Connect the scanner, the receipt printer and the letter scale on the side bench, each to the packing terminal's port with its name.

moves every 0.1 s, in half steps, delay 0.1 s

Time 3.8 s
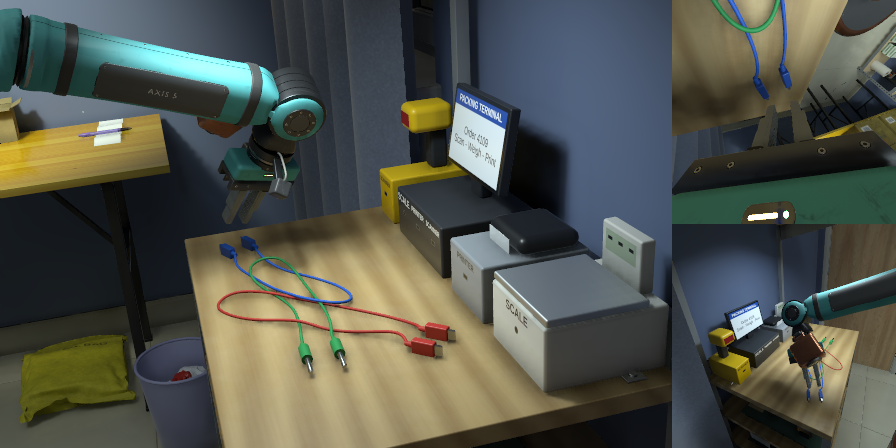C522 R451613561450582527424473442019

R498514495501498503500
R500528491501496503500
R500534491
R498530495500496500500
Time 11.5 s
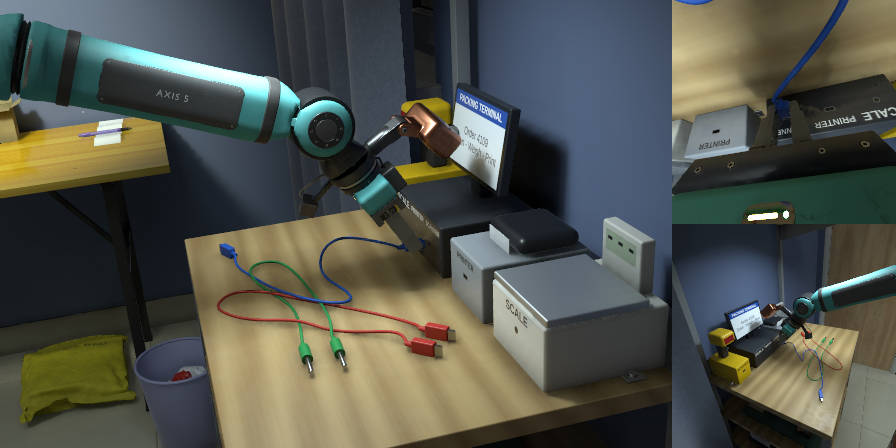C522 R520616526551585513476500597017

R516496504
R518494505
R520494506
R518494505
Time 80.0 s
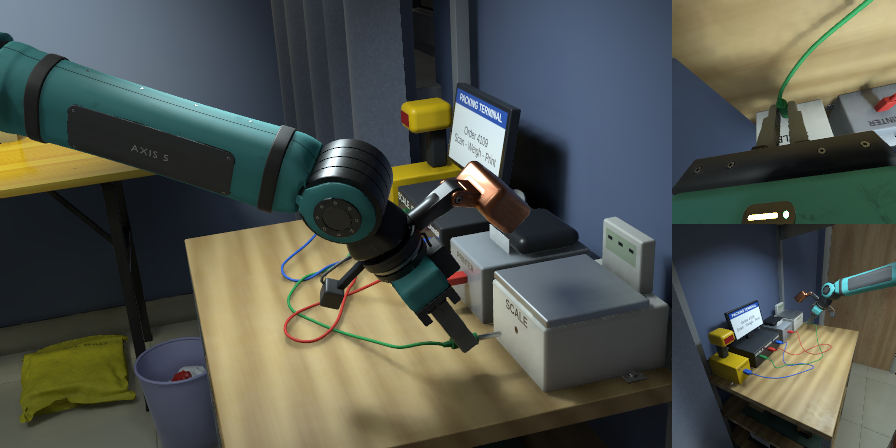C522 R529616456551585512476500597012

R518496505
R515496506
R511496506
R509496505
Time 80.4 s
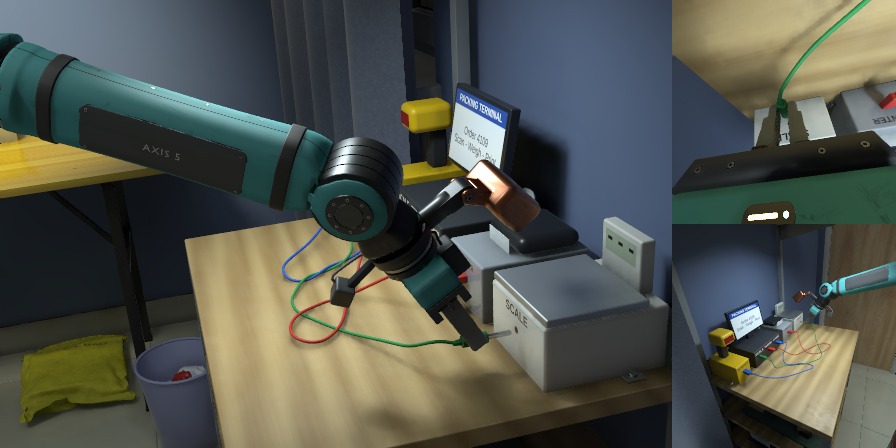C522 R532616457551585512476500597012

R512496504
R516498504
R521498507
R526498507
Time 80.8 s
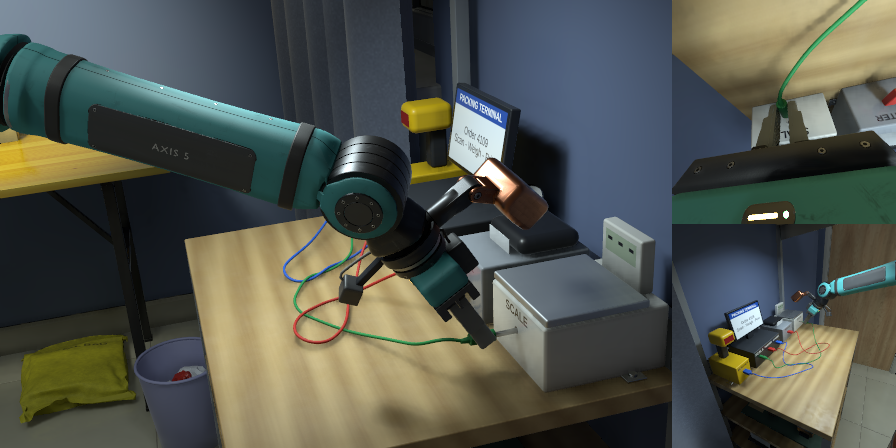C522 R535616458551585512476500597012

R528498508
R529496509
R532496508
R534496509
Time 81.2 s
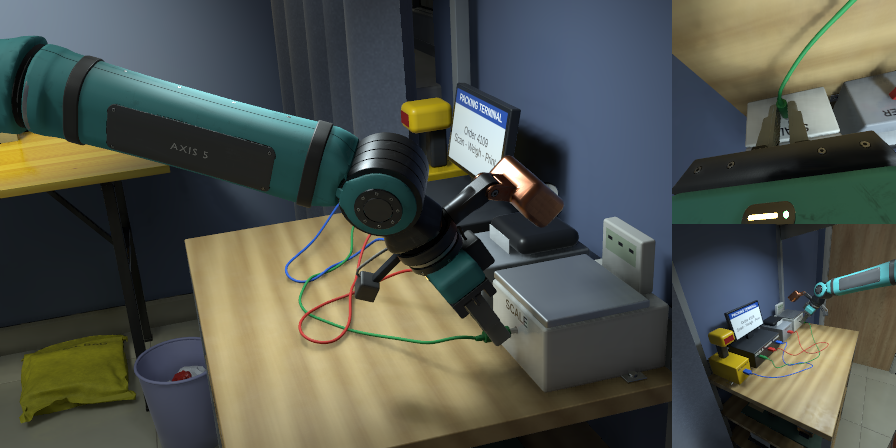C522 R539616459550586512476500597012

R526498507
hold
R506498501
R498498499
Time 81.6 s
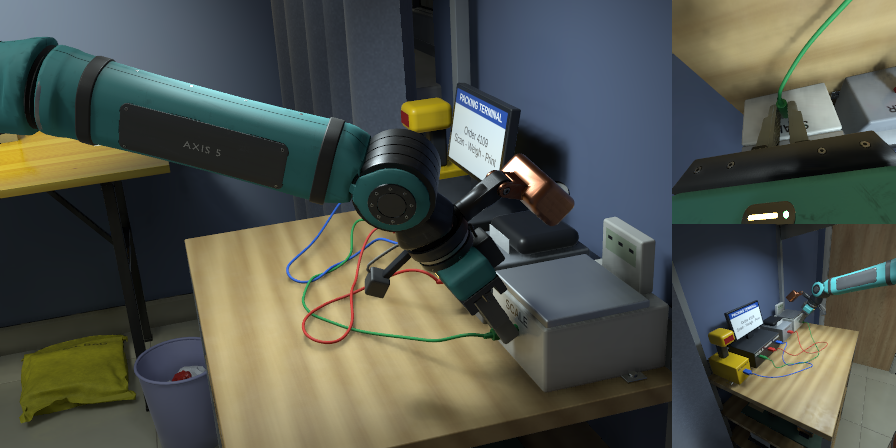C522 R540616459549586512476500597012

R494498499
R492498498
hold
hold
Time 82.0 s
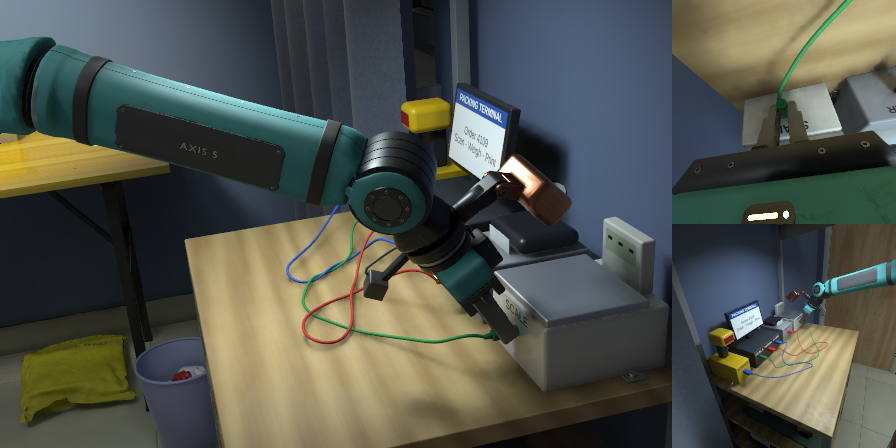C522 R540616459551585512476500597012

R501496503
R510496503
R515496506
R520496506
R520498504
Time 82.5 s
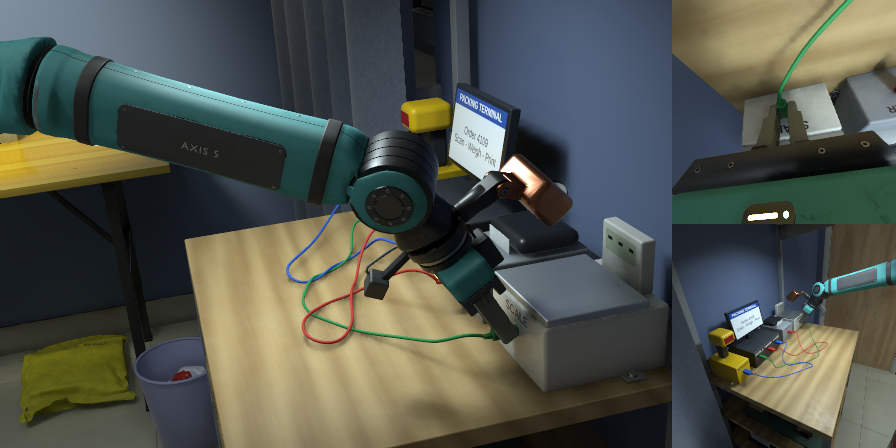C522 R540616459549586512476500597012

R519498503
R512498502
R504498500
R500498500
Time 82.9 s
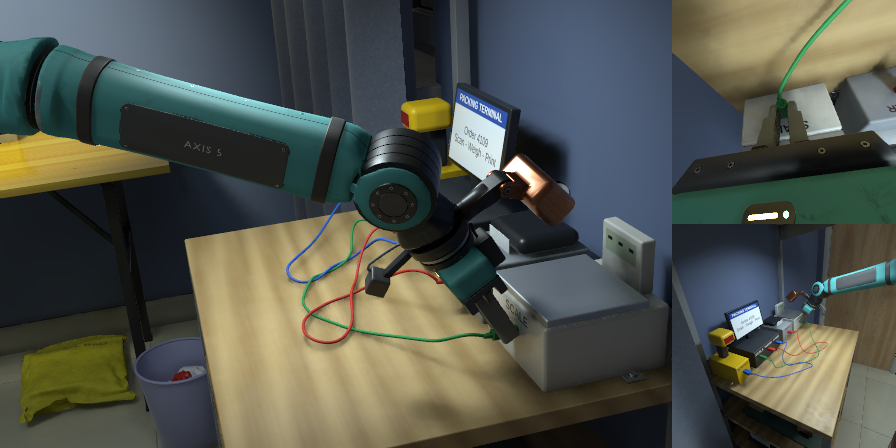C522 R540616459549587512476500597012

R497498501
R497498501
hold
hold
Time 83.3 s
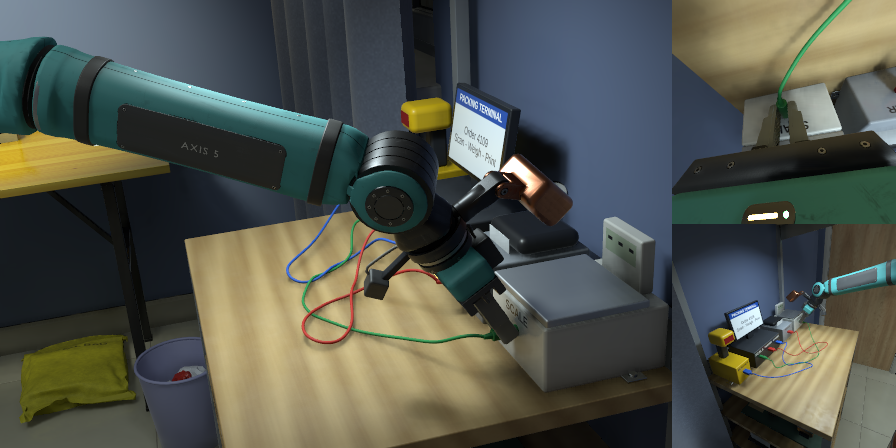C522 R540616459550586512476500597012

R497496501500500500500
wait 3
R497496501500500500522
hold
hold
